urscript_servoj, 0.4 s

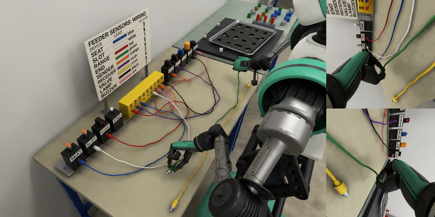R joints 19 92 -73 129 -15 -65 62, 317 -447 57, 14 -71 -69, 98 22 -2, 3, tips 15 35 123, 16 60 125, 7 45 63, -10 43 56, -22 41 51. L joints 10 70 -62 135 -16 -89 52, 304 323 55, 8 69 -72, -99 13 2, 3, tips 15 -34 123, 16 -60 125, 7 -45 63, -10 -43 56, -22 -42 51. Torso joints 385. Base. Camera 55 764 840, 40 -61 -69, -84 -55 -1
servoj([0.3294, 1.6041, -1.2658, 2.2465, -0.2698, -1.1301, 1.0850]) # right
rq_move(247) # right
set_thumb([0.015, 0.035, 0.123]) # right
set_index([0.016, 0.060, 0.125]) # right
set_middle([0.007, 0.045, 0.063]) # right
set_ring([-0.010, 0.043, 0.056]) # right
set_little([-0.022, 0.041, 0.051]) # right
servoj([0.1746, 1.2224, -1.0885, 2.3477, -0.2771, -1.5549, 0.9102]) # left
rq_move(247) # left
set_thumb([0.015, -0.034, 0.123]) # left
set_index([0.016, -0.060, 0.125]) # left
set_middle([0.007, -0.045, 0.063]) # left
set_ring([-0.010, -0.043, 0.056]) # left
set_little([-0.022, -0.042, 0.051]) # left
set_torso([0.385])
set_base([0.000, 0.000, 0.0000])

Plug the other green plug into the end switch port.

servoj([0.4489, 1.4610, -1.2185, 2.1923, -0.1885, -0.9574, 0.7172]) # right
rq_move(255) # right
set_thumb([0.017, 0.047, 0.120]) # right
set_index([0.018, 0.048, 0.121]) # right
set_ring([-0.010, 0.043, 0.055]) # right
set_little([-0.021, 0.041, 0.051]) # right
servoj([0.2637, 1.3013, -1.0359, 2.2937, -0.1438, -1.2113, 0.7385]) # left
rq_move(255) # left
set_thumb([0.016, -0.048, 0.119]) # left
set_index([0.018, -0.046, 0.120]) # left
set_base([0.000, 0.000, -0.0001])
